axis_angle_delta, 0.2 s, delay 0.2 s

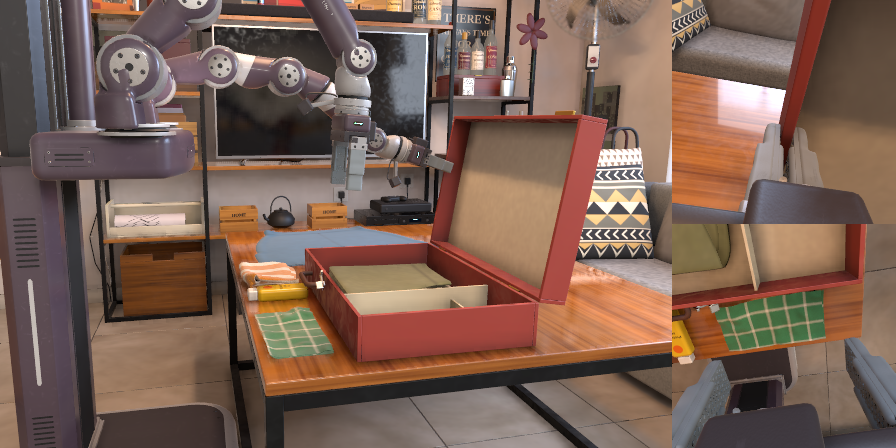R 434 -198 308, -8 0 -100, 4 -100 0, 94. L 815 199 298, 94 0 -33, 0 -100 0, 8. Base. Camera 173 -1239 423, 22 96 -18, 97 -23 0

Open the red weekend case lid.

right position: -0.1 0.0 0.0; rotation: 0.58 -0.81 0.02 0.1
left position: -0.2 0.1 -0.1; rotation: -0.20 0.98 -0.02 1.3; gripper: 1.8
base: 0.0 0.0 0.0
